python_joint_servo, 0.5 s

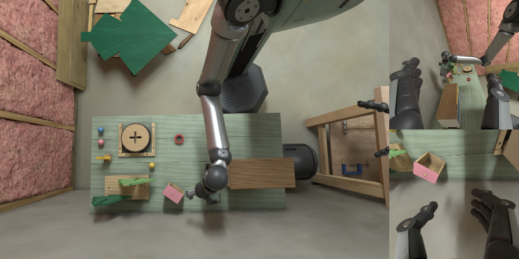R joints 19 16 7 94 21 -92 -107, 619 -470 248, 35 -27 -89, 27 95 -18, 66, tips 0 -43 145, 23 41 146, 0 41 146, -23 41 146. L joints 44 42 -24 105 -64 39 127, 498 54 558, -13 -99 -7, -94 14 -32, 126, tips 0 76 145, 23 -74 147, 0 -74 147, -23 -74 147. Torso joints 936. Base. Camera 441 -456 1190, -10 3 -99, 25 97 0
right.servo_j([0.336, 0.286, 0.122, 1.647, 0.375, -1.609, -1.870])
right.gripper.move(0.066)
right.move_thumb(0.000, -0.043, 0.145)
right.move_index(0.023, 0.041, 0.146)
right.move_middle(0.000, 0.041, 0.146)
right.move_ring(-0.023, 0.041, 0.146)
left.servo_j([0.776, 0.739, -0.418, 1.835, -1.126, 0.679, 2.215])
left.gripper.move(0.126)
left.move_thumb(0.000, 0.076, 0.145)
left.move_index(0.023, -0.074, 0.147)
left.move_middle(0.000, -0.074, 0.147)
left.move_ring(-0.023, -0.074, 0.147)
torso.move(0.936)
base.move(0.000, 0.000, 0.000)

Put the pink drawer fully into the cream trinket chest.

right.servo_j([0.621, 0.362, 0.498, 1.074, -0.149, -1.687, -2.570])
right.gripper.move(0.067)
right.move_middle(0.000, 0.042, 0.146)
right.move_ring(-0.023, 0.042, 0.146)
left.servo_j([0.775, 0.740, -0.417, 1.835, -1.126, 0.681, 2.215])
